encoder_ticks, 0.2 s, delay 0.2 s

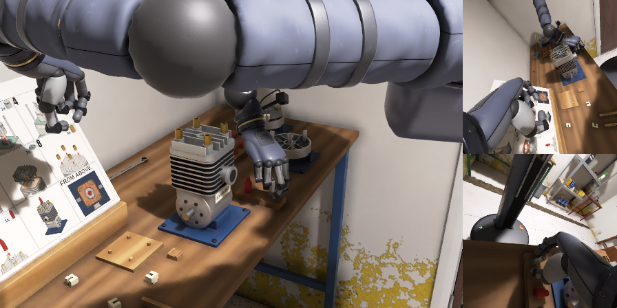R joints 79 42 -118 104 117 -51 -93, 345 -130 839, -1 0 -100, -71 70 1, 27, tips 15 26 125, 23 67 125, 6 68 125, -10 40 66, -21 39 60. L joints 96 43 -96 69 129 -74 -67, 599 210 1093, 0 0 -100, -2 100 0, 12, tips 17 -28 106, 17 -67 108, 7 -43 74, -10 -40 66, -22 -39 59. Torso joints 754. Base. Camera 176 841 1380, 24 -88 -42, -97 -25 -1
2949,2522,705,3228,3377,1464,989,27,15,26,125,23,67,125,6,68,125,-10,40,66,-21,39,60,3145,2535,956,2836,3512,1208,1282,12,17,-28,106,17,-67,108,7,-43,74,-10,-40,66,-22,-39,59,754,0,0,2048

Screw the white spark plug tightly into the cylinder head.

2944,2521,705,3224,3375,1466,986,24,15,29,125,23,65,125,6,65,125,-10,40,66,-21,39,60,3145,2535,956,2836,3512,1208,1282,13,17,-28,106,17,-67,107,7,-43,74,-10,-40,66,-21,-39,59,754,0,0,2048
